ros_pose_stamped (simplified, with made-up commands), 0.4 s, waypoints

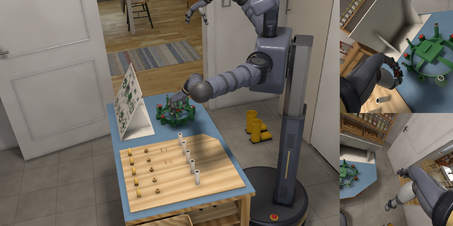R 481 -166 481, 0 0 -100, 100 0 0, 96, tips 15 -12 123, 21 106 124, 4 106 125, -13 107 122, -28 104 102. L 476 232 128, 1 0 -100, -98 -18 -1, 23, tips 15 -28 124, 23 -65 125, 7 -67 125, -10 -43 56, -22 -41 51. Base. Camera -154 1746 1161, 35 -77 -54, -93 -36 -8
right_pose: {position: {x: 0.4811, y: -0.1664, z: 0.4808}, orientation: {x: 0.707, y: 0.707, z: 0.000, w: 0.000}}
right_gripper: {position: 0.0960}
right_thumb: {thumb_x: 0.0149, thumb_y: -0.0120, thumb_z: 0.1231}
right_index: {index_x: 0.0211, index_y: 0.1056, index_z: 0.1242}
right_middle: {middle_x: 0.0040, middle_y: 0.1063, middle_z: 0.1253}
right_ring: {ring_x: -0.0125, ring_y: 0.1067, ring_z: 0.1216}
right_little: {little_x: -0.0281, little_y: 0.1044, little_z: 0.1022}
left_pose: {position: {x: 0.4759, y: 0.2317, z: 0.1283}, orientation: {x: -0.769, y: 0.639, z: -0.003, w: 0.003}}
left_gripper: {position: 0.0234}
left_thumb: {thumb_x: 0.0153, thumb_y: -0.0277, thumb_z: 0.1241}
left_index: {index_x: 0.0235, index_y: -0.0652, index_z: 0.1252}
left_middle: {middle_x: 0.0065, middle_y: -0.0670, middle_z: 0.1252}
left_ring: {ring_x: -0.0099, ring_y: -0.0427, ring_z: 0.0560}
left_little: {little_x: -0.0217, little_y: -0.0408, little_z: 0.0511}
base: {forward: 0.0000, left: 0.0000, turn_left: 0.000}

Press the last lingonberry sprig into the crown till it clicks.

right_pose: {position: {x: 0.4812, y: -0.1666, z: 0.4805}, orientation: {x: 0.707, y: 0.707, z: 0.000, w: 0.000}}
left_pose: {position: {x: 0.4626, y: 0.1860, z: 0.1002}, orientation: {x: -0.734, y: 0.679, z: -0.002, w: 0.000}}
left_gripper: {position: 0.0087}
left_thumb: {thumb_x: 0.0182, thumb_y: -0.0549, thumb_z: 0.1144}
left_index: {index_x: 0.0216, index_y: -0.0522, index_z: 0.1211}
left_middle: {middle_x: 0.0057, middle_y: -0.0538, middle_z: 0.1200}
left_ring: {ring_x: -0.0100, ring_y: -0.0430, ring_z: 0.0558}
left_little: {little_x: -0.0213, little_y: -0.0409, little_z: 0.0511}
base: {forward: -0.0002, left: 0.0000, turn_left: 0.000}
